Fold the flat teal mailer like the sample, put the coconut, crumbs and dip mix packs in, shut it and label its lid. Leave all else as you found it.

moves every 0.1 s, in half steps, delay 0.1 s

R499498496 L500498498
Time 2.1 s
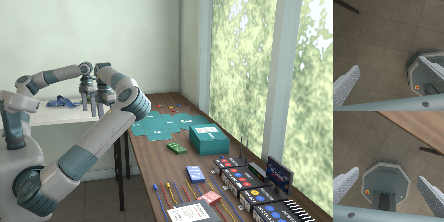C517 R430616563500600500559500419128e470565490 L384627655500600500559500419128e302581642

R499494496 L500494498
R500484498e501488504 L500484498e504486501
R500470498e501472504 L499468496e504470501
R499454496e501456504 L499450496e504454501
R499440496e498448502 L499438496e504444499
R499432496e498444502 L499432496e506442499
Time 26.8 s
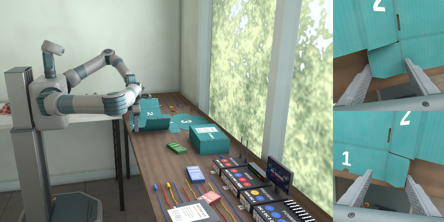C517 R450651664495596526519527405070e439585563 L437659731503599487519487403071e386559801

R485472561506500501500 L498498498498500500500
R485494559504500501485e519494544 L498498498
R486514555506500501500
R489526548506500501490
R490536540
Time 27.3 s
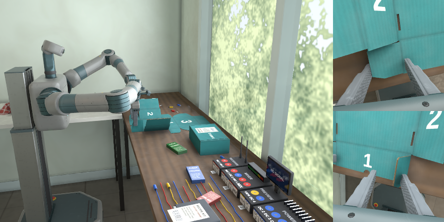C517 R448649676494595531518532407044e442584569 L437659730502599486519486403070e386560801

R493540531502500500494
R493536521
R496526511498500498500
R497514505
hold
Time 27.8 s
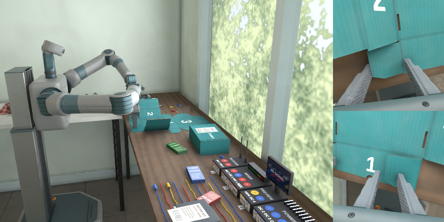C517 R447655681494595532519532407038e445588574 L437659730502599486519486403070e386560801

hold
R498500500500500500497
hold
R498496498500502498500
R500474488496504488500
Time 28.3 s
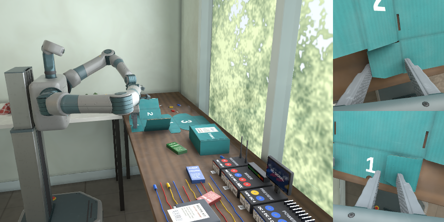C517 R447656681494595531519532407035e445588575 L437659730502599486519486403070e386560801

R504454473490506475509
R508450450485508466500
R510462432480508461500
R511484427481508456500
R514502433485506454500e489472483
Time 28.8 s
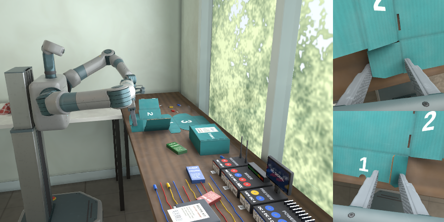C517 R448649673514596522519520404044e443580573 L437659730502599486519486403070e386560801

R519516451486504452500e499484504
R524518470488502451500
R525520492488502451500
R524518508490502451500
R519516515490502451500
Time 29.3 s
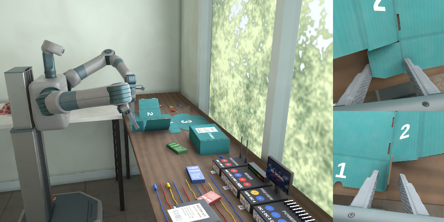C517 R453652665546588513521504402044e443576575 L437659730502599486519486403070e387560801

R513510516491502453500 L498498500
R506504511493502467500
hold
hold
R500500498500500498500
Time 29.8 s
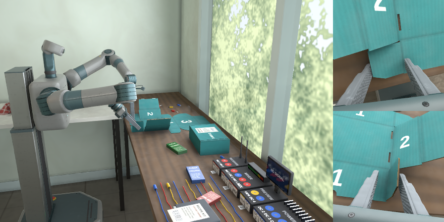C517 R455654668566575508519494402044e448579590 L437659730502599486519486403070e387560801

R500500498
R500498498500500498460
R498498500500500500460
R498498500500500500468
hold
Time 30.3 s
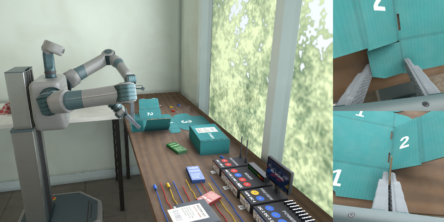C517 R455654668567574508519493402002e448579591 L437659730502599486519486403070e386560801

hold
R499498504
R497498507 L497496496498500500500
R495498509 L500480490490500498500
L503460479481500495500
R497498507 L504448471470500492500
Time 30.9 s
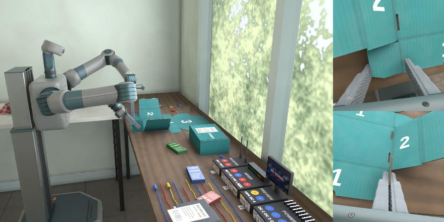C517 R455654668567574507519492402002e448579592 L437658730503599484519484403071e386560802

R497498505 L504444461469500493500e470514531
R498498500 L508450450e493502507
R499498496 L511456440490500498496e519484477
L512474435496500499500e535486464
R499498494 L510494436496500499486e537494466
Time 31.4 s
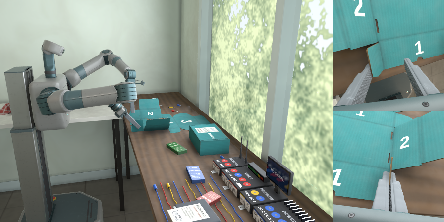C517 R455654669567574508519493402002e448579592 L439648721506595470518469407066e382560805

L510512444494500499500e538508470
L506526450494500499489e536516474
L506536459e535522478
L503540467498500500494e533522479
L503536477500500500500e528516482
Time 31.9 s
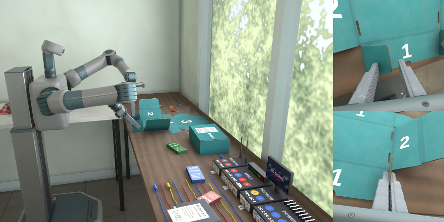C517 R455654668567574508519493402002e448579591 L441652711506594467518467408038e389560799

L500526486502500500500
hold
hold
hold
L498500498
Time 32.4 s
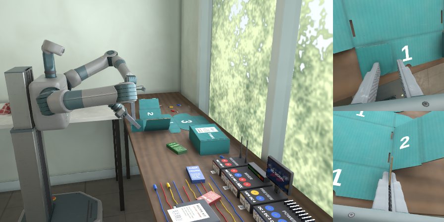C517 R455654668567574508519493402002e448579591 L441656709507594468518467407038e393562796

hold
L498496500502500500500
L496476511511498490500
L492456526520494483506
L487450549529492475500
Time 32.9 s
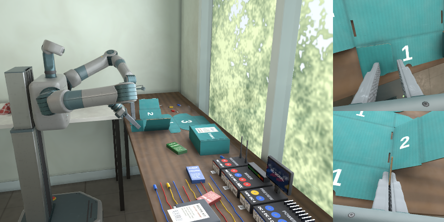C517 R455654668567574508519493402002e448579591 L441654709509595471518469407038e392560796

L484460565534492470500
L483484571533492467500
L486502567533494463500e479482507
L498514551530496461500e502506500
L511520535530498459500
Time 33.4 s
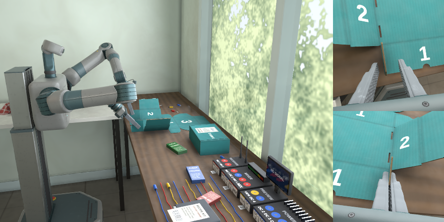C517 R455654668567574508519494402002e448579591 L439650722531595493518487403044e385548795

L523518517530498459500
L527516502530498459500
L525512492528498459500
L521510489526498460500
L513506490520498471500
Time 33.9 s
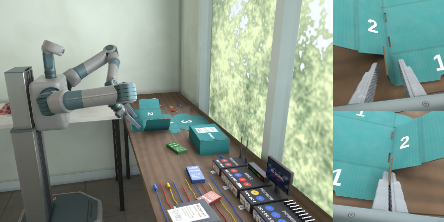C517 R455654668567574508519493402002e448579591 L443654725557581512518502402044e394551788

hold
hold
hold
hold
L498498498500500500460
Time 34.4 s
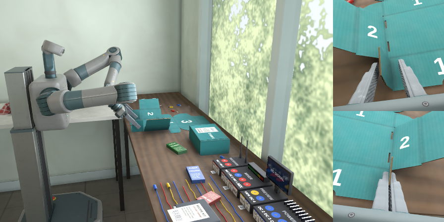C517 R455654668567574508519493402002e448579591 L444654724565574518519506402044e401554780

L498498498500500500460
L498498498500500500471
hold
hold
hold
hold
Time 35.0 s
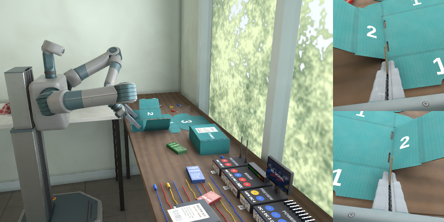C517 R455654668566574508519494402002e448579591 L444654724565574517519506402002e401554780

hold
R502498500496500515500 L501498504498500514500e485480508
R506498499493500531500 L505496505495500531500
R510496500491500544500 L509496505491500544500
R512496500489502548500 L511496504490498550500
R512498500488502550500 L513496504490498550500
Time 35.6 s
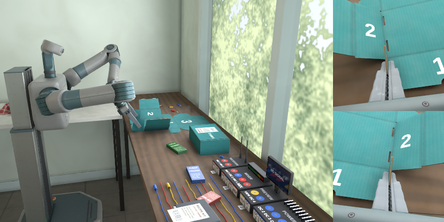C517 R456653669553584506520494402002e447577587 L445653724552584515518506402002e397550783

R514498500488500550500 L513498504490498550500
R514500502488500550500 L513500504490500550500
R514500502488500552500 L515500506490500550500
R514502502488500552500 L515502504492500550500
R514504502488500552500 L515504504492500550500
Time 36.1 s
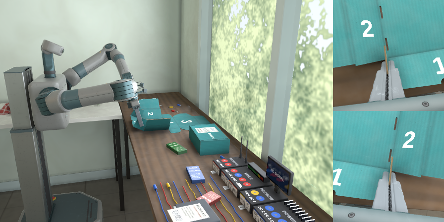C517 R459652669521598499523494403002e446575585 L448652725519598508516505401002e395548784

R514506502490500552500 L515506504492500550500
R514508502490500550500 L515508504492500550500
R514510502490500550500 L515508504489500548500e551558466
R514510502489500548500 L517510503489500546500
R514512502489500548500 L517512503491500546500
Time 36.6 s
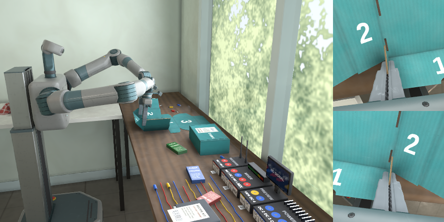C517 R462651670484598492524496403002e448579593 L451651725481598501515504401002e403558780

R514514502489500546500 L517514503491500546500
R514516502489500546500e509538586 L515514504491500546500
R512516500491500544512e506526590 L513516504492500542512
R508514501493500531500e501518569 L509514503494500529500
Re501510542
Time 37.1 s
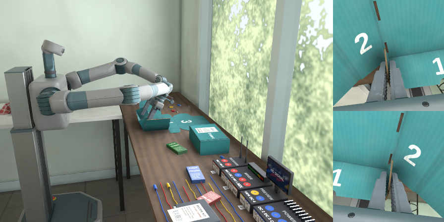C517 R466653670451586485525498403014e450586608 L455653726449586494514502401014e414572769

hold
R498488500 L500488498
R519462505e495478533 L520460501
R547430513500500498540e490460564 L547430505500500498540
R570412520504502489540e489448571 L570414509500500490540
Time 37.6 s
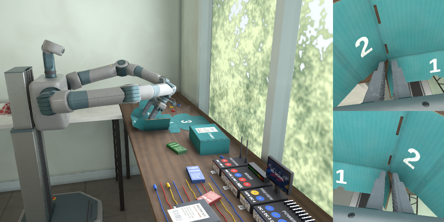C517 R468651671448584485525498403015e450586613 L457650726446584494514501401014e417576765

R581416524507502481540e484452565 L583416511501498480540
R584436521512504470516 L587436513501496467517
R586458521516506461500 L589456513500494460500
R590474518518506457500 L587476515501494453500e494472501
R592484518519506455500 L588486519501494451500e488474514
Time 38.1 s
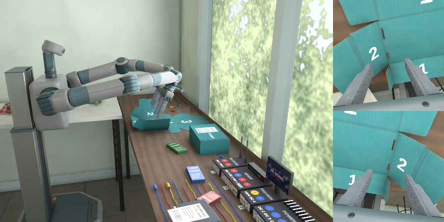C517 R485637675462592492523501403070e448576622 L474637729462592492516498401070e418570758

R595492514519506453500 L593492526502494449500e487478520
R600502505519506453500 L595502536501494451500e488492524
R605524486514506459500 L591524555501494457500
R602550468511504468500 L581550568503496465500
R576584456507502479500 L553584571503498477500
